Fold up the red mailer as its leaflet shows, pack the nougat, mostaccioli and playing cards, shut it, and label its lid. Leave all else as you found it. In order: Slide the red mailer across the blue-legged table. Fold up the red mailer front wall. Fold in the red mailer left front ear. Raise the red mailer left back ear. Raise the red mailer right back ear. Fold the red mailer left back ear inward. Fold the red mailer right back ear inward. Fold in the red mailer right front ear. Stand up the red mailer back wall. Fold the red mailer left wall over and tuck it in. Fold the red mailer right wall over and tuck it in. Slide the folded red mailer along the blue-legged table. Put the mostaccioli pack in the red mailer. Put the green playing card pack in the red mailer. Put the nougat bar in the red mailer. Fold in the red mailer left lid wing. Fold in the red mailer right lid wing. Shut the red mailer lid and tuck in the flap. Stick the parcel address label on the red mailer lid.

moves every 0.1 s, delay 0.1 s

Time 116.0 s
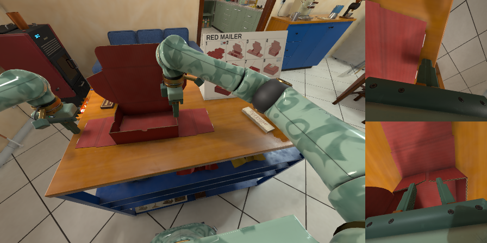C548 R497587342500600501514501401044e563549318 L395602328499600500401499486000e377541258 E489549

L500507501
L501504502
L503504502
L505503502
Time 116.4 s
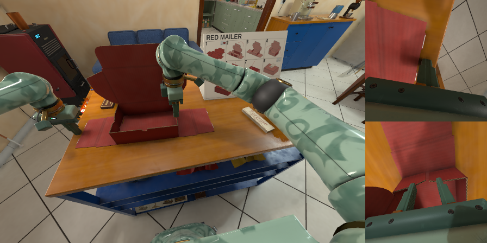C548 R497587343500600501514501401044e563549318 L395603328498600500401498486000e377542259 E489549

L507503502
L507502502
hold
L503502502
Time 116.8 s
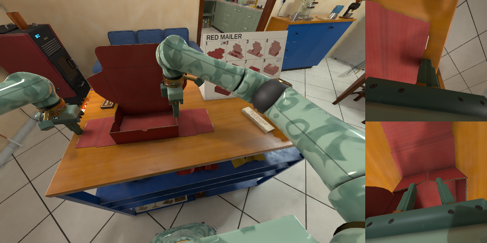C548 R497587342500600501514501401044e563549318 L397603328498600500401498486000e378542259 E489549

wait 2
L503501502
L504500502
L504499502
L504496502
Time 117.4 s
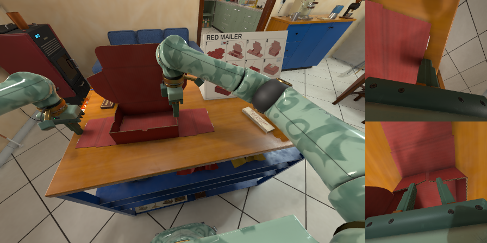C548 R497587342500600501514501401044e563549318 L397603328498600500401498486000e378542259 E489549

L504494502500500497500
L504494502501500495500
L504494502501500492500
L504493502502500488500
